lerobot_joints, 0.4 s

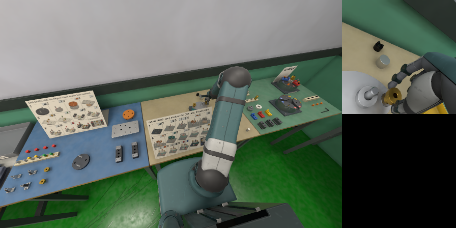R joints 28 46 98 0 1, 615 -284 98, 0 1 -100, 87 -49 0, 6, tips 3 32 125, 27 59 125, 7 45 69. Torso joints 694. Base. Camera 13 157 818, 59 -12 -80, -20 -98 0
{"j1.pos": 28.5, "j2.pos": 45.5, "j3.pos": 97.8, "j4.pos": -0.3, "j5.pos": 0.8, "grip.pos": 6, "thumb_x.pos": 2.7, "thumb_y.pos": 31.6, "thumb_z.pos": 124.8, "index_x.pos": 27.2, "index_y.pos": 59.4, "index_z.pos": 125.1, "middle_x.pos": 6.6, "middle_y.pos": 44.9, "middle_z.pos": 69.2, "t1.pos": 694.3, "forward.pos": 0.0, "left.pos": 0.0, "turn_left.pos": 0.0}

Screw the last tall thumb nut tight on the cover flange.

{"j1.pos": 28.5, "j2.pos": 45.5, "j3.pos": 97.9, "j4.pos": -0.2, "j5.pos": 0.7, "grip.pos": 0, "thumb_x.pos": 16.0, "thumb_y.pos": 39.4, "thumb_z.pos": 121.8, "index_x.pos": 17.8, "index_y.pos": 52.7, "index_z.pos": 121.4, "middle_x.pos": 6.6, "middle_y.pos": 44.8, "middle_z.pos": 69.3, "t1.pos": 694.4, "forward.pos": 0.0, "left.pos": 0.0, "turn_left.pos": 0.0}
